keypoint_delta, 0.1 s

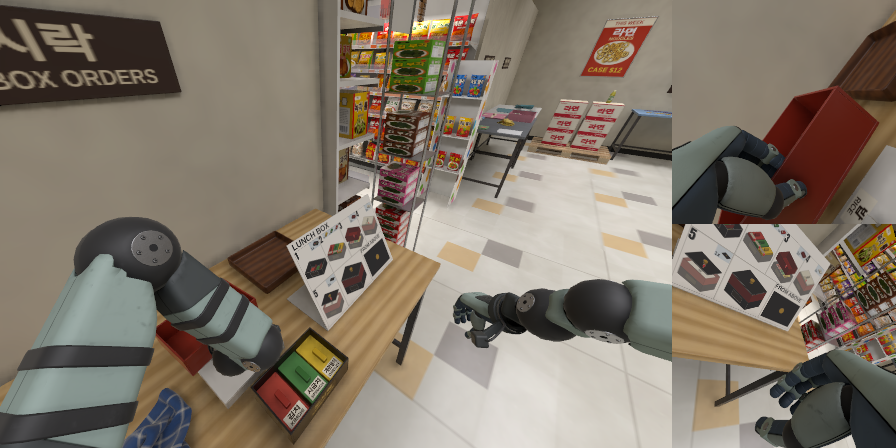R 280 472 309, 0 100 0, -11 0 99, 21, tips 13 23 104, 18 56 106, 3 56 105, -10 57 102. L -270 550 346, -24 93 27, 64 36 -68, 0, tips 14 -33 104, 18 -45 105, 4 -42 105, -10 -40 102. Base. Camera 695, 0 56 83, 100 -1 0

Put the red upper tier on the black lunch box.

R505501498500500497499500506t500499500i500500500m500500500r500500500 L505497499499500500499500500t496470482i498520489m500512492r501503499 B485458500
